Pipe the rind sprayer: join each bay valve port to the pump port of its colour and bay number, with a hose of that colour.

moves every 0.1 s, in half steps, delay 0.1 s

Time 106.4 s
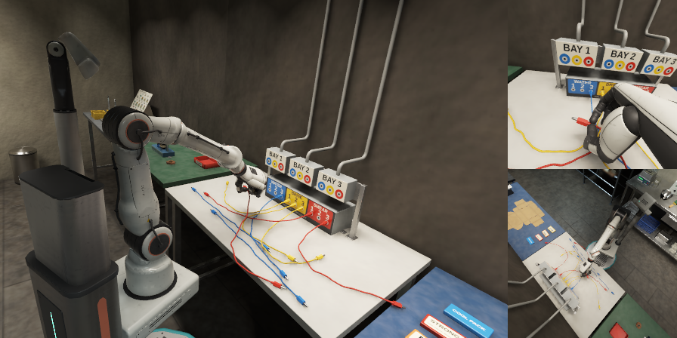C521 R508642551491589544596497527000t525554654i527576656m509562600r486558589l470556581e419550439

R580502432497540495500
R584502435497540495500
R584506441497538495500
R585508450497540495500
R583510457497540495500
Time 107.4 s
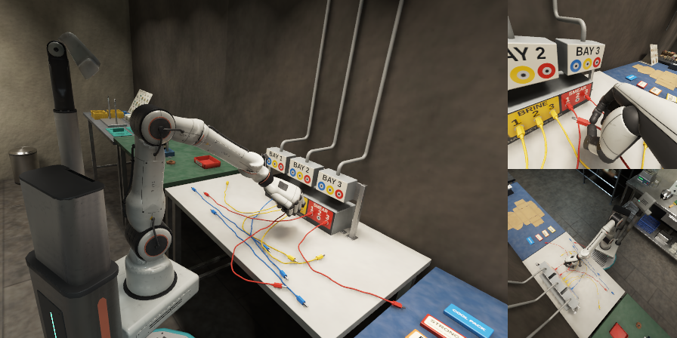C521 R554647526525590537590493457000t525554654i527576656m509562600r486558589l470556581e435550454

R565528492498540493500
R559532498498540493500
R551536502497538495500
R542538506499534496500
R531536509499528496500
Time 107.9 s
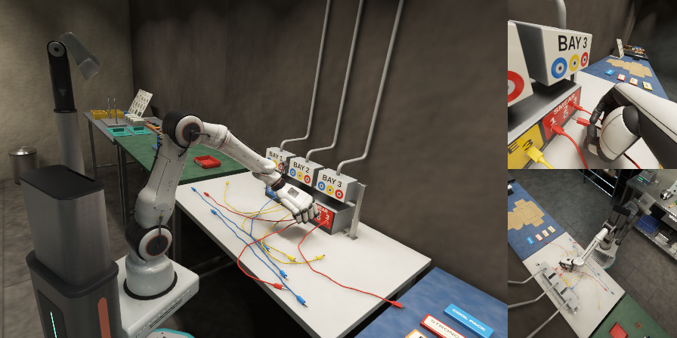C521 R570656526538589525569490429000t525554654i527576656m509562600r486558589l470556581e452556470

R520530510499522498500
R510520507499514498500
R504508501501506498500
R500500500
hold
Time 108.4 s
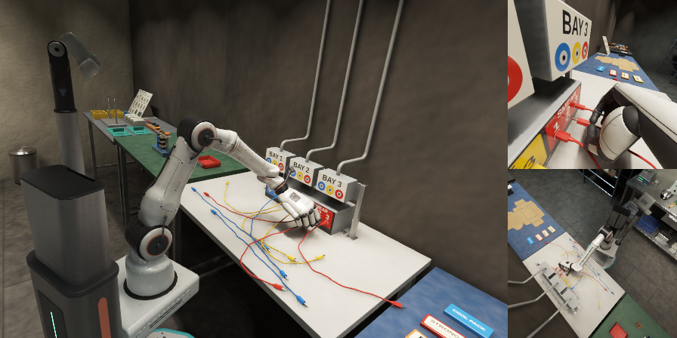C521 R574661527542589520561489421000t525554654i527576656m509562600r486558589l470556581e458560476

hold
Rm500500499r500500499l500501499
R499498498
R499496498
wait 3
R501498502
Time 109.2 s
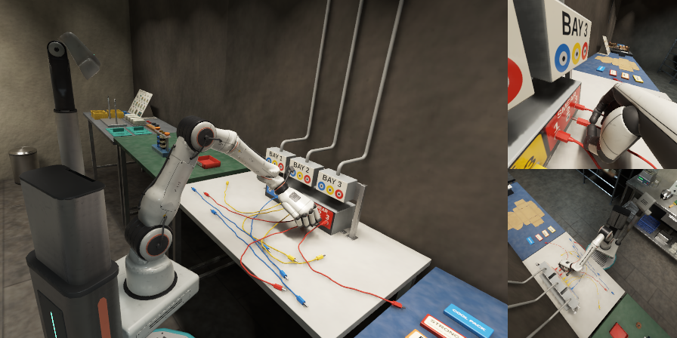C521 R574661527542589520561489421000t525554654i527576656m509562599r486558588l469557580e458559476

R504498507
R507498510
R510498509
hold
hold
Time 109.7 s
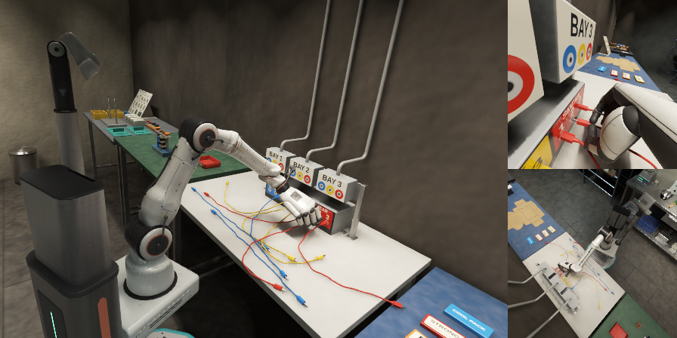C521 R576661529542589520561489421000t523554654i527576656m509562599r486558588l469557580e459561478

hold
R495498496m500500501r500500501l501500501
R492498493
R492498493
hold
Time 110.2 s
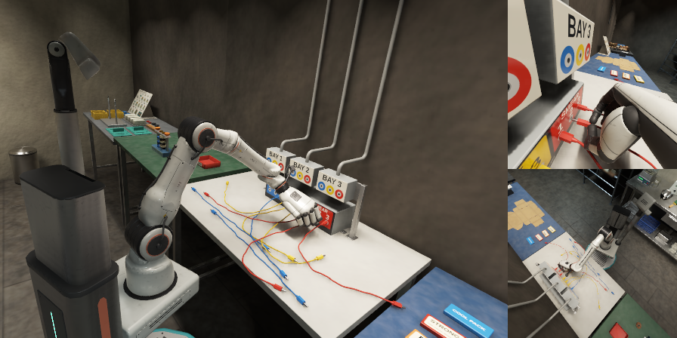C521 R575661528542588520561489421000t524554654i527576656m509562600r486558589l470557581e458560477

Rm500500499
Rr500500499l500500499
hold
R501498496
R503498497
R508498500
R511498505
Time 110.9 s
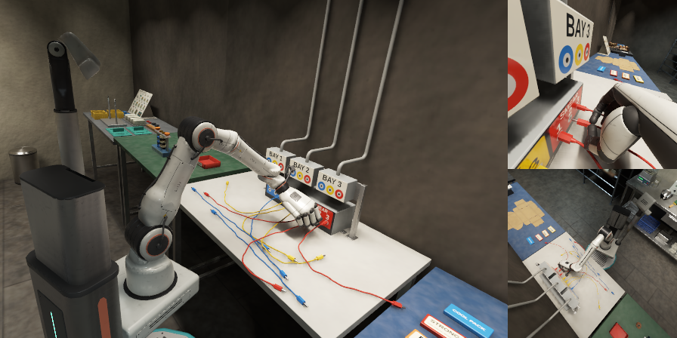C521 R575661528542589520561489421000t524554654i527576656m509562599r486558588l469557580e459560477

R507498504
hold
hold
R503496505
R507496512m499500501r500500501l501500501
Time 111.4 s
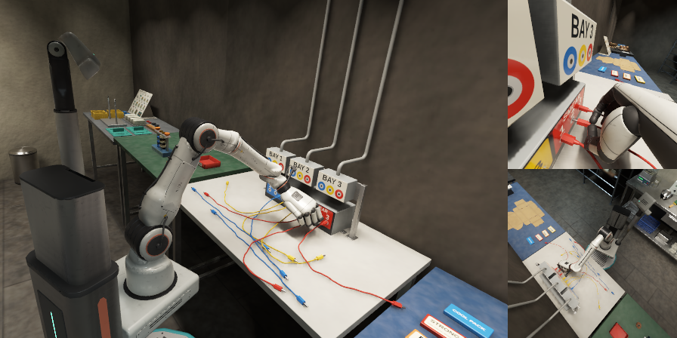C521 R576661529542589520561489421000t523554654i527576656m509562599r486558588l469557580e459561478

R512496516
R517496520i500496499
R521498521
R524496524
hold
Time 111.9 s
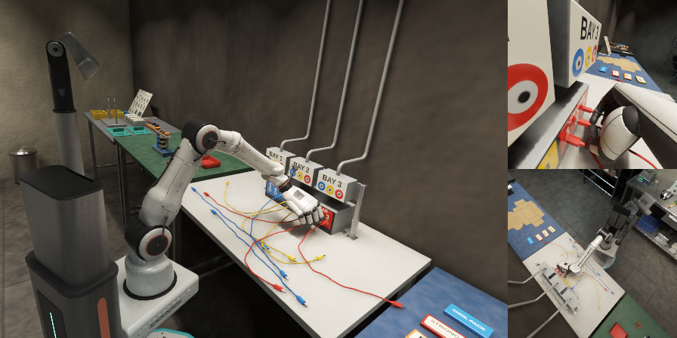C521 R579660531542589520561489421000t521555654i526576656m509561600r486558589l470556581e462563480

R518496518t504503499
hold
hold
R511496512t504502499i501497499m500500501r500499501
R504496507t504497500i500503500m500500503r500499502l500499502
R501498504t504492501i499510500r500500503
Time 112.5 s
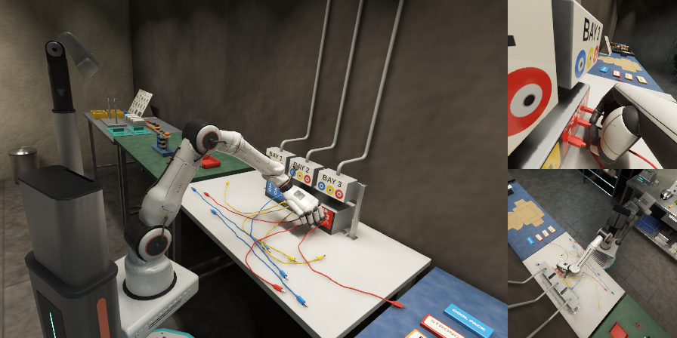C521 R579660531542588520561489422000t521555654i527576656m509561600r486558590l470556581e461562479

R498494501t503498501i499504500m500500503r500500503l500500503
R496482501t504493501i498508501m500501503r500500503l501500502
R491472502t505487501i499509500
R489476501t503479502i499514500
R490486497t499483503i498515502
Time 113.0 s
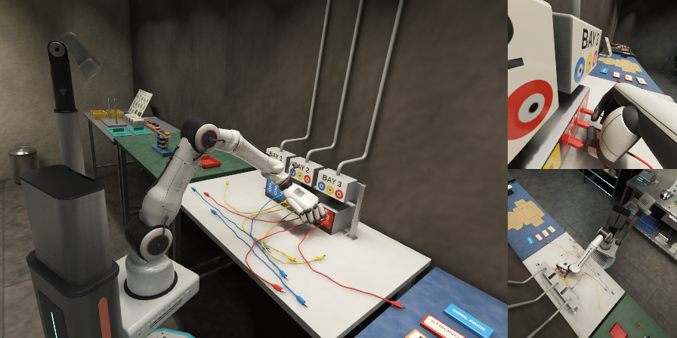C521 R578656532542588520561489422011t525543655i525589656m509562605r486557594l470556584e459561478

R490488497t494486511i497516512
R488488497t496489517i498512520
R488490497t501486517i499516516
R490492497t502484510i500512507
R490494499t500475504i500515501
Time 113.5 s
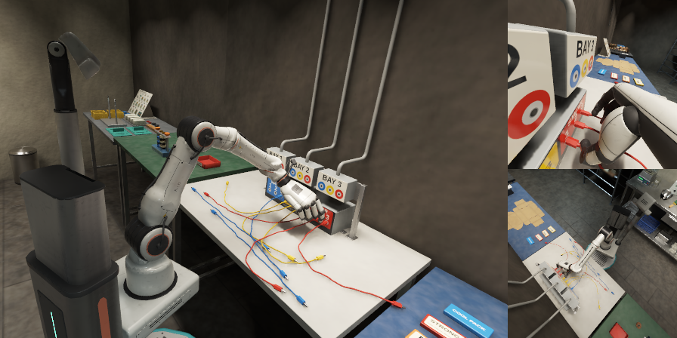C521 R575653531542588520561489421042t522526674i522616677m509562605r486557594l470556584e457559476

R489496503t495472500
R486494504t495471498i500506500
R484492506t497468497
R480490505t497466496
R480488505t495464496
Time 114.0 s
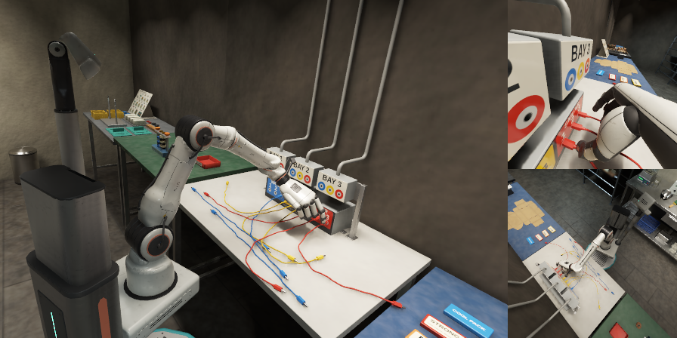C521 R574652530543588518559488421053t526521677i522628678m509562605r486557594l470556584e456559476

R480486503t497488498
R488490497t500510502
R491490495t501514503
R490490497t501510502
R490492497
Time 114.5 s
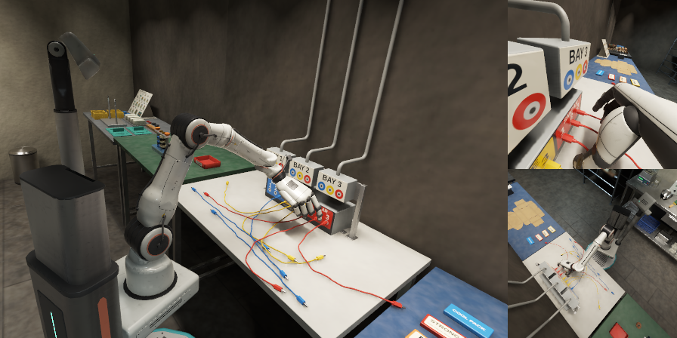C521 R570649531542588520561489421073t521501676i522628678m509562605r486557594l470556584e453557474

R488490497499500502500
R474484490496502505500
R456478485493502508500
R447476481493502510500
R447476481493502510500
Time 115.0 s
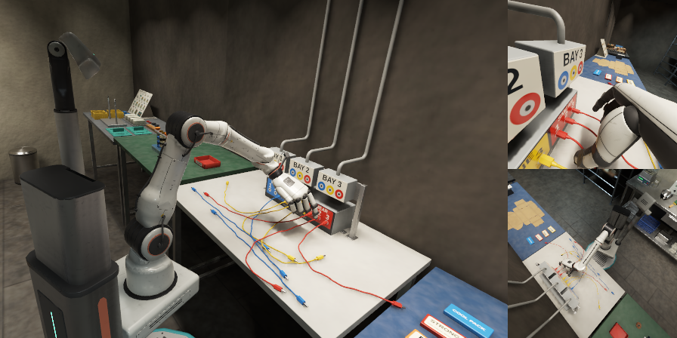C521 R563646528539591517560489421070t522504677i522628678m509562605r486557594l470556584e448554470

R447476481491502510500
R447476481490502512500
R449478481490500512500
R453478482493500510500
R470486487496502507500
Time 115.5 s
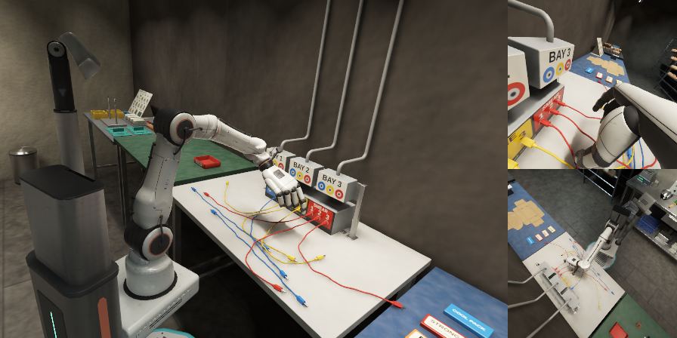C521 R548640523530595509561488421070t522504677i522628678m509562605r486557594l470556584e441552465

hold
R499502498
R499500498499500502500
hold
hold
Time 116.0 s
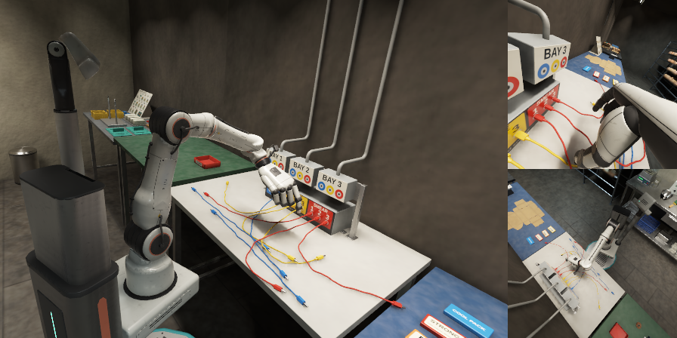C521 R545639522528596508561489421070t522504677i522628678m509562605r486557594l470556584e441552464

R499496496501506498500t500503500i500496500
R496496491501510498500t500508500i500490500
R493498481501514496500t500512500i500486500
R489500468501518496500t500512500i500487495
R485502452503520497500t500509497i500487486
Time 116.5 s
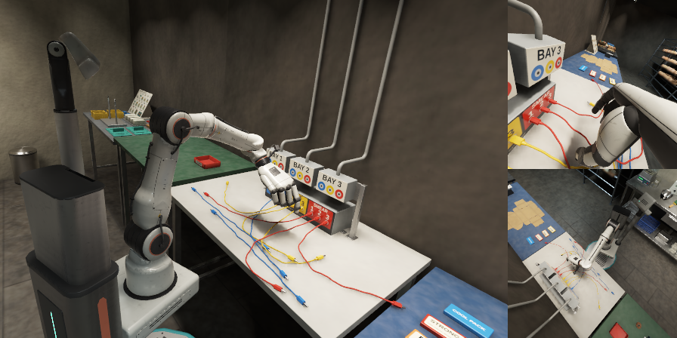C521 R544639519530595506553488416053t522514677i522615677m509562605r486557594l470556584e441552464

R482506441503522497500t500509492i502488480
R478510433502524494500t500510483i502490485
R478512431502524494500i502490494
R478514431503524497500t500503491i501490499
R479516429503526497500t501507493i501488500
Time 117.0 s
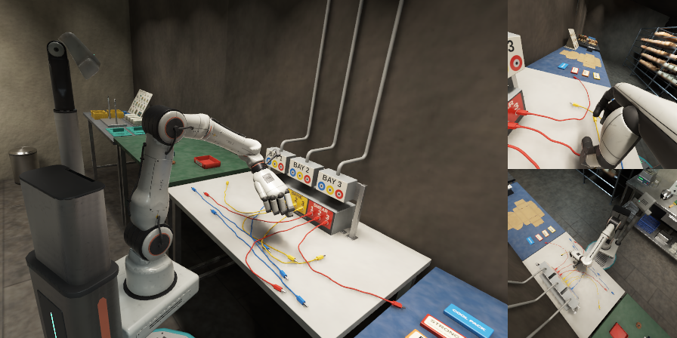C521 R539641502536593502534490407028t522529660i524595657m509562605r486557594l470556584e436550458

R478516431501526496500t502511496i500495500
R478516431501524496500t502510497i501495500
R478518431501524496500t501507499
R480518432501526496500t500507500
R480518432501526496500t500500499i500497498
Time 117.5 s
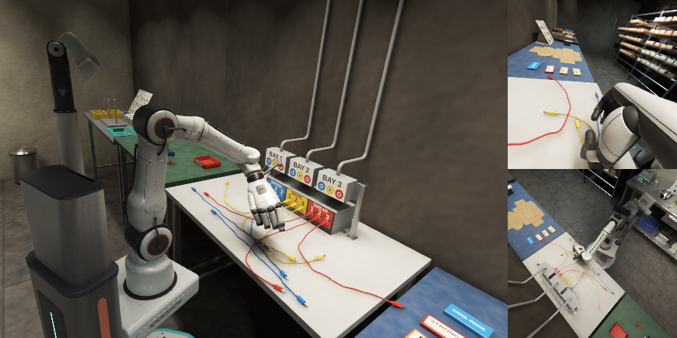C521 R534646483539592497511492401011t524542655i526586657m509562605r486557594l470556584e432549453

R480518432501526496500t501507496i501490495m500500497r500500497l500500498
R480518432501526496500t500502500i499500500m500499500r500499500l500500501
R482520434501524496500t500502501i500501501m500500501r500500501l500500501
R482522434501524496500t500501502i499505502
R484522435501526496500
